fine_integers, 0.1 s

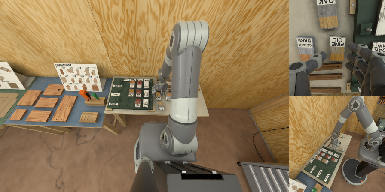R 506 16 66, 0 1 -100, 12 99 1, 54, tips 0 -40 176, 30 37 178, 0 38 178, -30 37 178. Base. Camera 7 158 879, 50 1 -87, 1 -100 0
50592,1648,6626,-1867,-31343,-83,5386,0,-3959,17585,3034,3711,17808,0,3757,17798,-3034,3739,17789,0,0,0

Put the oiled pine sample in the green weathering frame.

50531,1660,6555,-1872,-31386,-76,5437,0,-3933,17592,3034,3673,17815,0,3785,17798,-3034,3765,17789,0,-1,-4
